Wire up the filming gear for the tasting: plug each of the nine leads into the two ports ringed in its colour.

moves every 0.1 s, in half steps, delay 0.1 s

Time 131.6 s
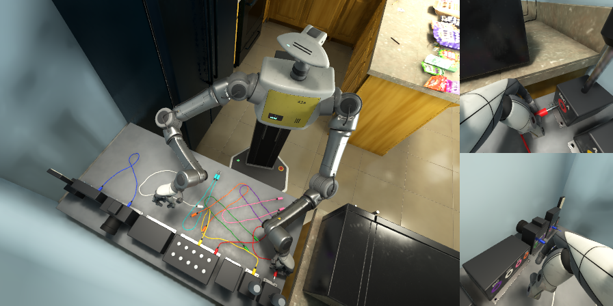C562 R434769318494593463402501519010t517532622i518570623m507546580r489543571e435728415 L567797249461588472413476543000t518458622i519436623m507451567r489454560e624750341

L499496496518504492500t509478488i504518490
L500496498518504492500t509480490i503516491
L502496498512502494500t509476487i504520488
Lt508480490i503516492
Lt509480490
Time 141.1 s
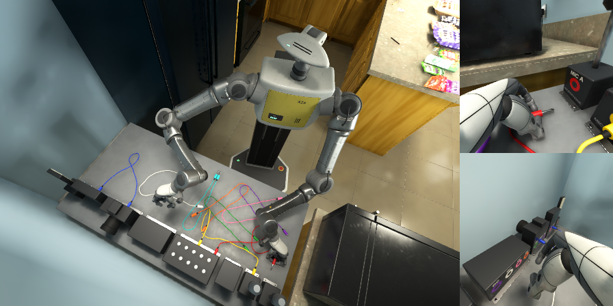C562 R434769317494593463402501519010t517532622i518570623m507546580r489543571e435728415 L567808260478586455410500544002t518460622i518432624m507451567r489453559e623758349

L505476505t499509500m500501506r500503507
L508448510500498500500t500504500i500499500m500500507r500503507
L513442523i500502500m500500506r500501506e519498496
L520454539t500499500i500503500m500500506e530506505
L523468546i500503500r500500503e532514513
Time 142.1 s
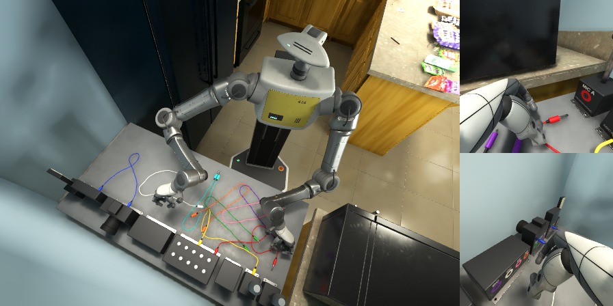C562 R434769318494593463402501519010t517532622i518570623m507546580r489543571e435728415 L572795271478586454410500543011t517468622i518430624m507453580r489457571e633761352

L496518481
L493534459500502500500
L493536457502504500500
L493530468
L496528481500502500500
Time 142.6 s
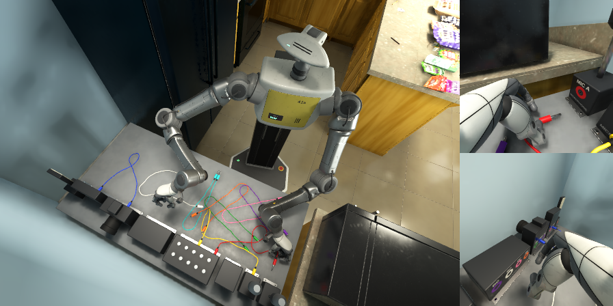C562 R434769317494593463402501519010t517532622i518570623m507546580r489543571e435728415 L570802262478587456411500545011t517468622i518431624m507453580r489457571e628759350

L500524492
L502520498
L502518502e495496497
L502510502
hold
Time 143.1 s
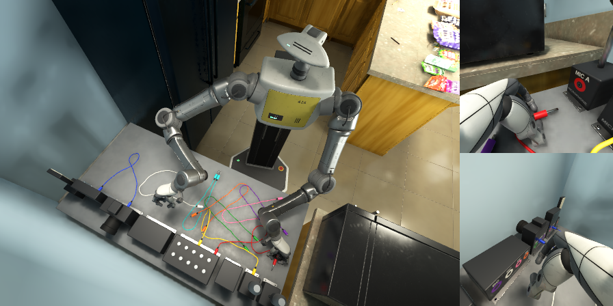C562 R434768318494593463402501519010t517532622i518570623m507546580r489543571e435728415 L569808261478587456411500545010t517468622i518431624m507453580r489457571e627758350

hold
Lt500497500i500503500
L502500502498500502500t501495500i501505500
hold
Lt501495500i501505500
L502498500t501496500i500505500
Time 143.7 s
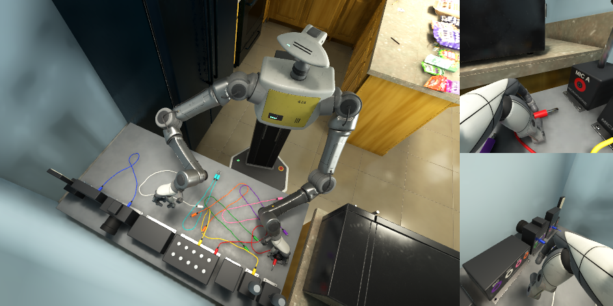C562 R434769318494593463402501519010t517532622i518570623m507546580r489543571e435728415 L569808261477586455411500545004t517464622i519435624m507453580r489457571e627759350

Lt499500500i499500500
Lt501485494i502514492m500500499r500500498
Lt503470485i506527481m500500496r500500497
Lt504468483i507529479r500500497
Lt503473487i506525484m500500497r500500497
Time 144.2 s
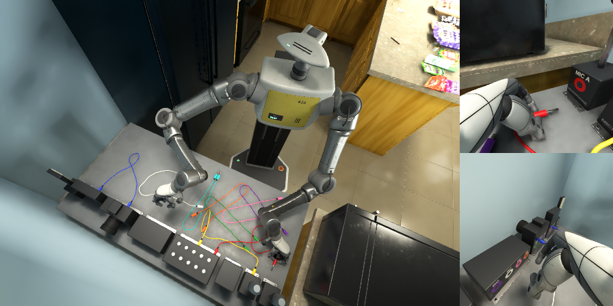C562 R434769317494593463402501519010t517532622i518570623m507546580r489543571e435728415 L569808261477586455411500545000t518460621i519438622m507453577r489457569e627759350

Lt502479491i504521488m500500497r500500497
Lt501483493i503518491m500500497r500500497
L504494501t501483493m500500497r500500497
L504478501t501482493m500500497r500499497
L504460501502500500500t501482493i499517490m500500497r500499497
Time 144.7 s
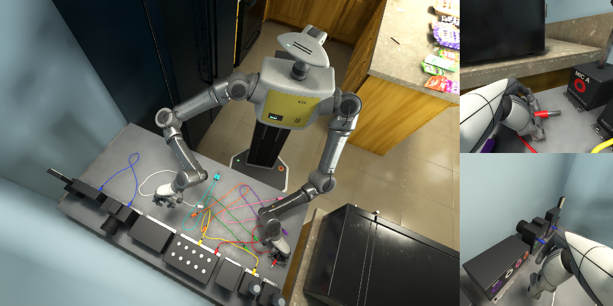C562 R434769317494593463402501519010t517532622i518570623m507546580r489543571e435728415 L569806261477586455411500545000t518461622i524438623m507452572r489457564e627759350

L505444497505500507500t502482492m500500497r500499497
L505440489509498516500t502482492m500500497r500499498
L505458470513496525500t502482492m500499497e505480477
L500480453514496530500t503482492r500498499e498474471
L494504452510498521500t503480491i500519489
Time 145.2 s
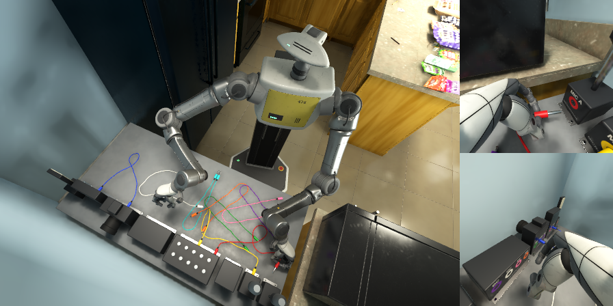C562 R434769318494593463402501519010t517532622i518570623m507546580r489543571e435728415 L569795254463585462412480542000t518461622i523438623m507452568r489455561e629755345

L490518461504500509500t503476488i501523485
L492512480t504472486i502526482
Lt505468483i505529479
L503498503t505469483
Lt504474487i505525484m500499499r500499498
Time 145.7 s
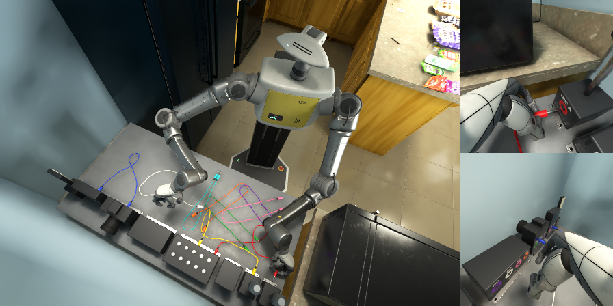C562 R434769318494593463402501519010t517532622i518570623m507546580r489543571e435728415 L567798249460584464412476542000t518460621i520438623m507451567r489454560e626752343

Lt503479490i504520488m500499498
Lt503482493i503517491m500500499
L500498502t503482493r500500501
L500498502
hold
